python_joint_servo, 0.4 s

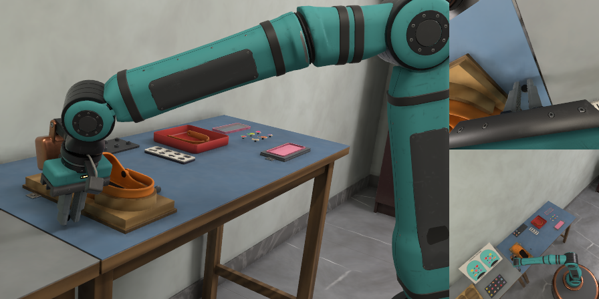R joints -50 9 104 -16 56 57, 554 508 26, 29 0 -96, -1 100 0, 14. Base. Camera -261 946 442, 67 -69 -28, -69 -72 9
arm.servo_j([-0.871, 0.160, 1.820, -0.273, 0.979, 0.998])
arm.gripper.move(0.014)
base.move(0.000, 0.000, 0.000)

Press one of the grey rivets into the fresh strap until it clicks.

arm.servo_j([-0.903, 0.195, 1.743, -0.424, 1.160, 1.541])
arm.gripper.move(0.000)
